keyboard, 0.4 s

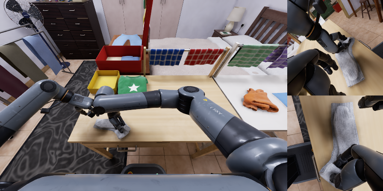R -122 534 196, 52 57 -63, -36 82 45, 0, tips 18 43 121, 25 59 125, 6 59 125, -13 52 121. L -295 495 282, 6 100 0, -100 6 -1, 56, tips 17 -10 124, 27 -82 124, 6 -83 125, -16 -83 121. Base. Head 0 50. Camera 1350, 0 77 64, 100 0 0

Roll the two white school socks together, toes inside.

R> a4 f2 w5 i10 j9 z4 thumb -4 -33 14 index 2 19 7 middle 0 12 5 ring -1 8 0
